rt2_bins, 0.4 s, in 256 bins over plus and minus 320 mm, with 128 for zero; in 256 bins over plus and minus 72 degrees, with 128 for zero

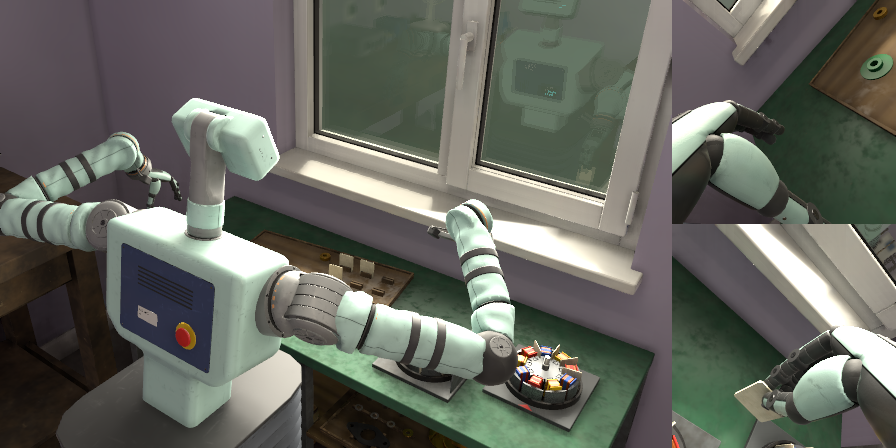R 540 -331 963, 0 1 -100, 99 -10 0, 0, tips 13 33 104, 20 44 105, 5 43 105. L 357 458 970, 0 0 -100, -100 0 0, 81, tips 13 10 103, 18 -89 104, 3 -90 105. Base. Camera -662 -787 1782, 72 50 -49, 58 -82 1

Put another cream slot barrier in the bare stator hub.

0 124 93 120 128 128 122 255 128 128 128 128 128 128 128 128 128 128 128 128 128 128 128 0 128 128 128 128 128 128 128 128 128 128 128 128
